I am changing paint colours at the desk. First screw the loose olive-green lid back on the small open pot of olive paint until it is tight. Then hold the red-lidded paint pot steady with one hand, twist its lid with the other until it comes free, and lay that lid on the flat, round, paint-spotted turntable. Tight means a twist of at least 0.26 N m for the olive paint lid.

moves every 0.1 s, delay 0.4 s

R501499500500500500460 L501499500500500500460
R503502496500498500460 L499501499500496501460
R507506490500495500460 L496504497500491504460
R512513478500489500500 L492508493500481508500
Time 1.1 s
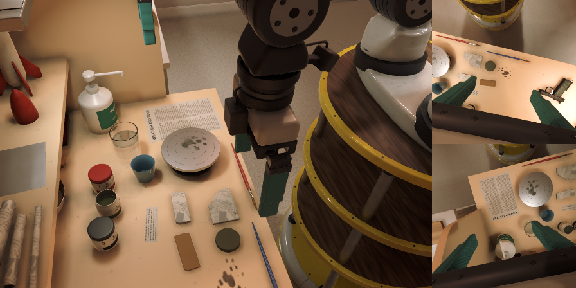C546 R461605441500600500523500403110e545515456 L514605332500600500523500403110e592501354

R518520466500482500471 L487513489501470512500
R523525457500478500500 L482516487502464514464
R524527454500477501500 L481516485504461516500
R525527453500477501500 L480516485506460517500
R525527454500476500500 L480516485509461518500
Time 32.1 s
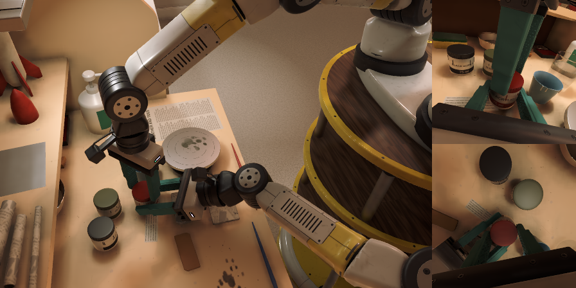C546 R460665371500600500415500552052e533557403 L458673371408538514515500599050e582629302

hold
R500499501500494500500
R500499501500486500500
R501499502500475500500
R501499502500466500500
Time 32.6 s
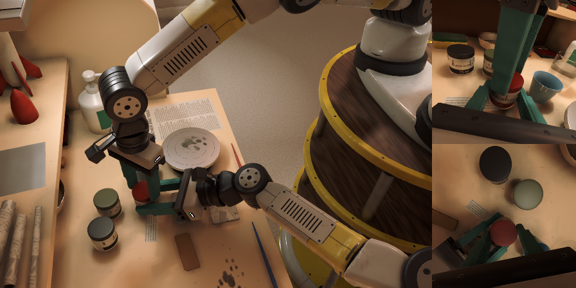C546 R460665371500600500415500552052e533557403 L458673371408538514515500599050e582629302

R501499501500456500500
R501499501499450500500
R501499501499448500500
R501499501500448500500e490504514
R501499501500448500500 L500499501
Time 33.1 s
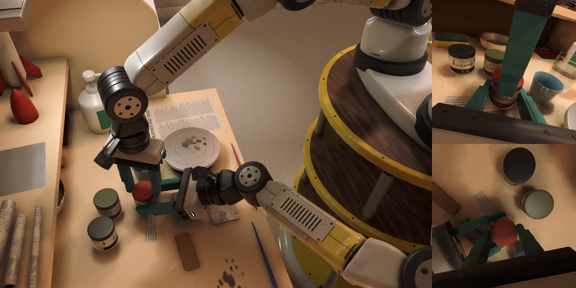C546 R460665371500600500401500514052e532557405 L458673371408538513514499599050e582630303

R501499502500448500500
R501499501500448500500 L500499501499500500500
R501499501500448500500
R501499502500448500500
R502499502500448500500
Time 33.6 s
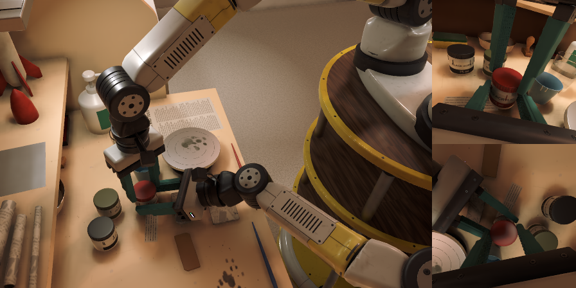C546 R460665371500600500434500424052e528556412 L458673371408537515515499599050e583630302

R502499501501448500500
R502499501501448500500
R501499501501448500500
R501499502501448500500
R501499502500448500500
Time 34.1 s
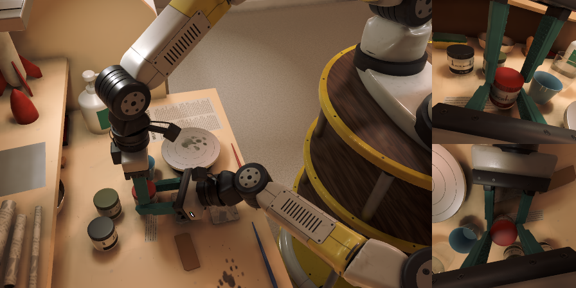C546 R460665371500600499528499404052e525556418 L458673372408537514515500599050e583630302

R501499502500448500500
R501499502500448501500
R501499502500448501500
R501499502501448501500
R501499501501448501500
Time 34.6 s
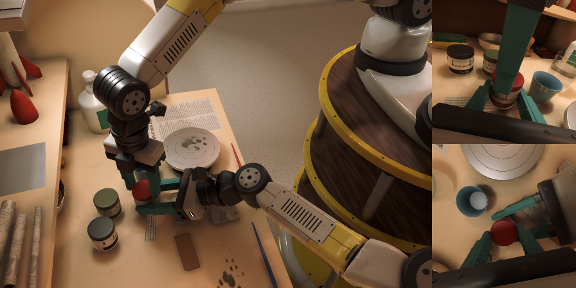C546 R460665371501600499596499472052e522559423 L458673372408537514515500599050e583630302

R501499501500448501500 L501500500
R501499502500450500500
R500499502500457500500e495511507
R500498501500466500500e496509506
R501496501500481500500
